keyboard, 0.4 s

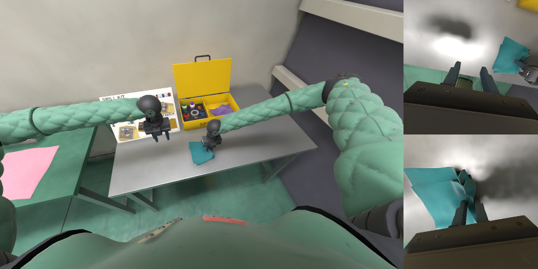R 49 740 453, -10 99 -2, 96 10 25, 20. L -200 554 403, 0 100 0, 97 0 23, 46. Base. Head -5 52. Camera 755, 0 79 61, 100 0 0

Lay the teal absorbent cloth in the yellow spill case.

R> a8 r1 s2 k1 j2 x13
